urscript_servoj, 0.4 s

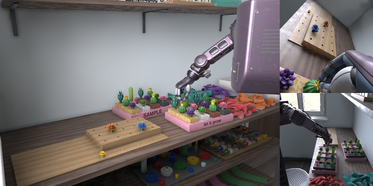R joints 66 108 -105 113 118 -20 -51, 290 -411 903, 1 0 -100, 89 46 1, 0, tips 12 34 103, 20 47 105, 5 42 103, -8 34 52, -18 33 47. Torso joints 713. Base. Camera 198 674 1227, 26 -93 -26, -96 -27 -2
servoj([1.1454, 1.8765, -1.8325, 1.9671, 2.0597, -0.3530, -0.8965])
rq_move(255)
set_thumb([0.012, 0.034, 0.103])
set_index([0.020, 0.047, 0.105])
set_middle([0.005, 0.042, 0.103])
set_ring([-0.008, 0.034, 0.052])
set_little([-0.018, 0.033, 0.047])
set_torso([0.713])
set_base([0.000, 0.000, 0.0000])

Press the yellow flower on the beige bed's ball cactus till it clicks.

servoj([1.1334, 1.8969, -1.7948, 1.9863, 2.0407, -0.3794, -0.8669])
rq_move(245)
set_thumb([0.013, 0.031, 0.104])
set_index([0.020, 0.049, 0.105])
set_middle([0.005, 0.049, 0.105])
set_little([-0.018, 0.034, 0.047])
set_base([0.000, 0.000, 0.0002])
